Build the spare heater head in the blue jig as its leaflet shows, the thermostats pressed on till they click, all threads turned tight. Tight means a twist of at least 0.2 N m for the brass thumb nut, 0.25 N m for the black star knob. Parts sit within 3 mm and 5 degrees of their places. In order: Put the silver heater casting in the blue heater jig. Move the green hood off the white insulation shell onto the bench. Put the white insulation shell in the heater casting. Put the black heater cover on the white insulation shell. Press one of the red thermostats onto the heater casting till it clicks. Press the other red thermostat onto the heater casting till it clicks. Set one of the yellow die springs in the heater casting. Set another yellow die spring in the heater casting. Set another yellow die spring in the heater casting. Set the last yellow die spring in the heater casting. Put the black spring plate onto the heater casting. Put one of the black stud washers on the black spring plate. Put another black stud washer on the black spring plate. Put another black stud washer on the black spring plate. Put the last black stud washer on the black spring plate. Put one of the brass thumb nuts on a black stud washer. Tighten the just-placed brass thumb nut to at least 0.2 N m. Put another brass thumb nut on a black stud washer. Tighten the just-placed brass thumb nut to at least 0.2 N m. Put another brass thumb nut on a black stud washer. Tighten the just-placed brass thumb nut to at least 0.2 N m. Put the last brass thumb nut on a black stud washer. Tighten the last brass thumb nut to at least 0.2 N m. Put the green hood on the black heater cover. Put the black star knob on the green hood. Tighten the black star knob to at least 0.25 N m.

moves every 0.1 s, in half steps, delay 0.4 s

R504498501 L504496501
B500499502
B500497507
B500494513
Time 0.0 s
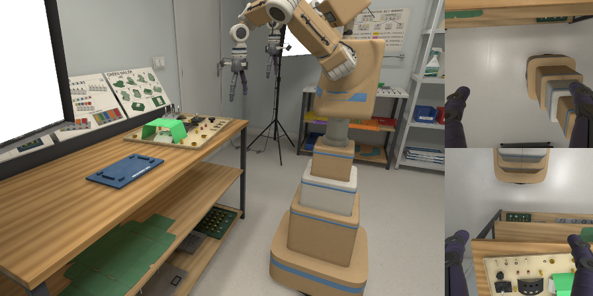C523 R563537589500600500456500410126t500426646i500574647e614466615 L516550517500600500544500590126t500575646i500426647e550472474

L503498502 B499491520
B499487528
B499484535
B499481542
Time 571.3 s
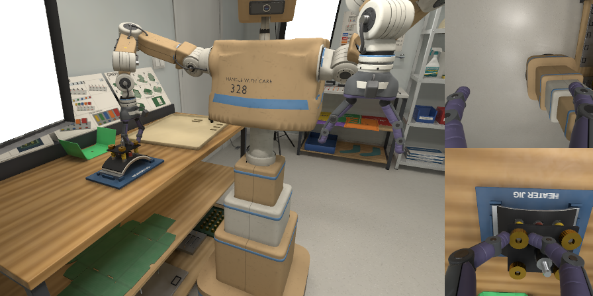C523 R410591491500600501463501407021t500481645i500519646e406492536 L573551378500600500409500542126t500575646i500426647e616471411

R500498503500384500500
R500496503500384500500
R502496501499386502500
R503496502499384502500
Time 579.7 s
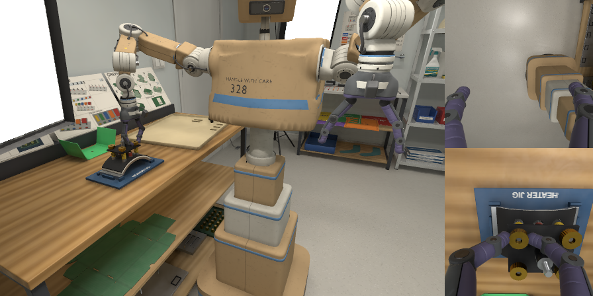C523 R410591491500600500443500418020t500481646i500518646e406493537 L573551378500600500409500542126t500575646i500426647e616471411

R502496504500408503500t500503499i500495499
R500496503502384501500t500499500i500501500
R502496501502384501500t500497500i500503500
R502496501500382500500
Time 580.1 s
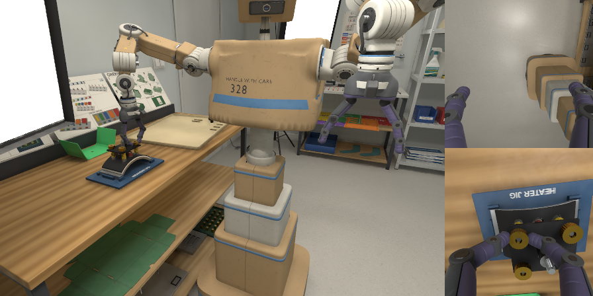C523 R410591491500600499462499408020t500481646i500518646e406493537 L574551378500600500409500542126t500575646i500426647e616471411

R503496502500384500500
R500496503500384500500
R500496503500384500500t500499500i500501500
R502496501500384500500
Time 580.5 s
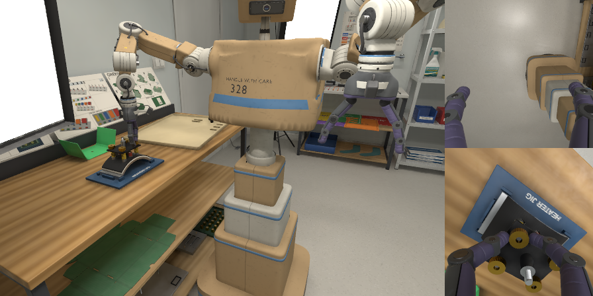C523 R409591491500600500532500405025t500479646i500521646e406491536 L574551378500600500409500542126t500575646i500426647e616471411

R503496502499400502500t500504500i500496500
R503498502500476500500t500504499i500495499
R503498502500560500500t500504500i500496500
R502498501500606500500t500503499i500495498
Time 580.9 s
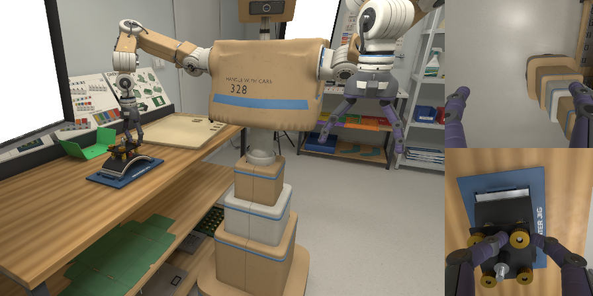C523 R409591491500600500592499460027t500478646i500522646e407489536 L574551378500600500409500542126t500575646i500426647e616471411

R500496503500614500500t500508497i500488496
R502496501500618500500t500512495i500482493
R502496501500618500500
R502496501500618500500t500512496i500481493
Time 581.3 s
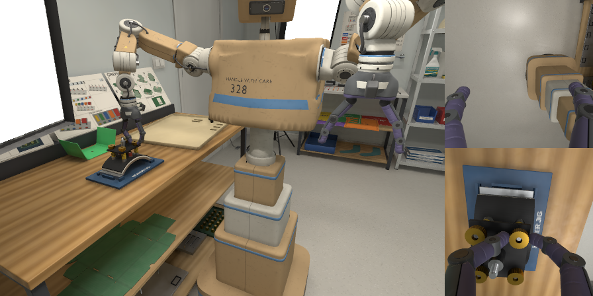C523 R409591491500600499582500443022t500480646i500519646e407490536 L574551378500600500409500542126t500575646i500426647e616471411

R502496501500616500500
R502496501500618500500
R500496503500608500500i500482493
R500496503500570500500
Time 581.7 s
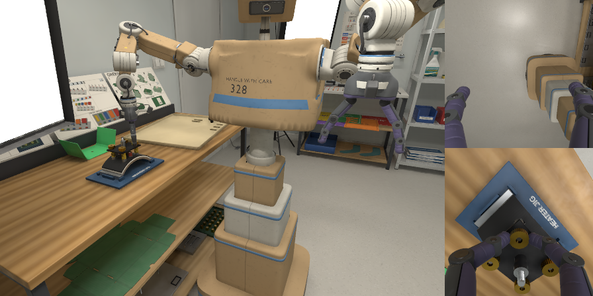C523 R409591491500600500502500400020t500482645i500518646e406492537 L574551378500600500409500542126t500575646i500426647e616471411

R502496501500528500500
hold
hold
R502496504500454500500t500509497i500487495
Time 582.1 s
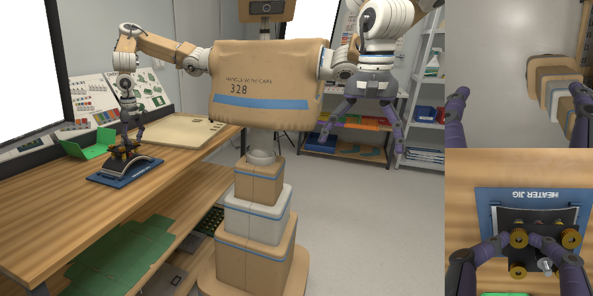C523 R409591491500600500445500416020t500481646i500518646e406493537 L574551378500600500409500542126t500575646i500426647e616471411

R502496504499408502500t500503499i500495499
R502496504499386502500t500499500i500501500
R500496503500386500500t500497500i500503500
R502496501502384501500t500497500
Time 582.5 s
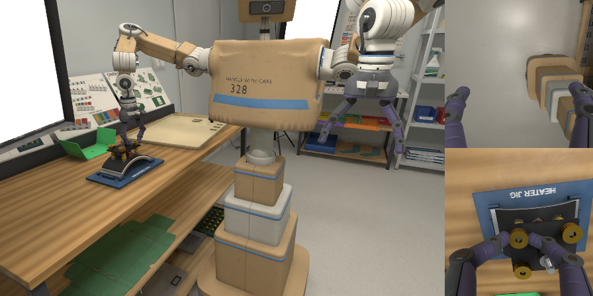C523 R409591491500600500462500407020t500482646i500518646e406493537 L574551378500600500409500542126t500575646i500426647e616471411

R503498502500382500500
R503498502500384500500
R502496501500384500500
R502496501500384500500
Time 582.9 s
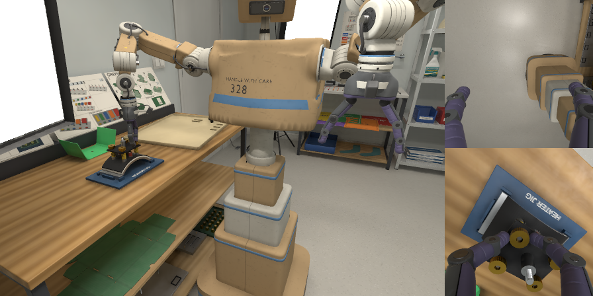C523 R409591491499600500542500409026t500478646i500521646e406491536 L574551378500600500409500542126t500575646i500426647e616471411

R502496501500400500500t500504500i500496500
R502496504500474500500t500503499i500495499
R503498502500560500500t500503500i500497500
R503498502500606500500t500503499i500495498
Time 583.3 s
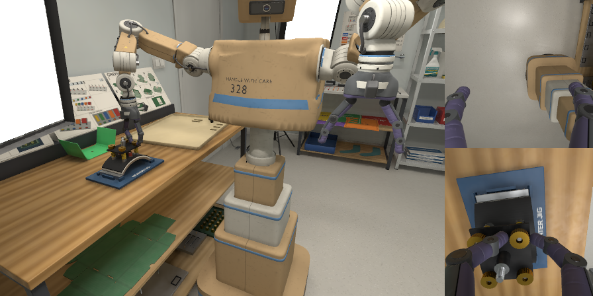C523 R409591491500600500595499469027t500478646i500521646e407490536 L574551378500600500409500542126t500575646i500426647e616471411

R502498501500616500500t500508498i500488496
R502496501500616500500t500512496i500482493
R502496501500616500500
R500496503500614500500t500512495i500481493
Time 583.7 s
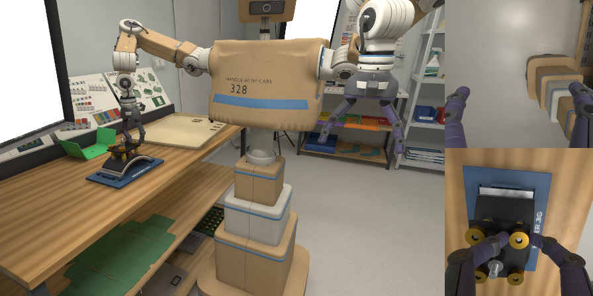C523 R410591491500600500575499434022t500481646i500519646e407490536 L574551378500600500409500542126t500575646i500426647e616471411

R500496503500618500500
R500496503502620501500
R499496502502610501500
R499496502500572500500
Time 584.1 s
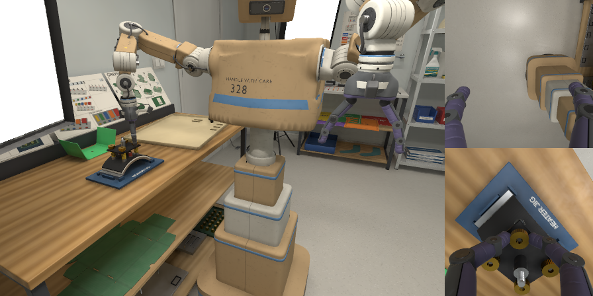C523 R410591491500600500514500401020t500482645i500519646e406492537 L574551378500600500409500542126t500575646i500426647e616471411

hold
hold
hold
R503496502500460500500t500509497i500486495
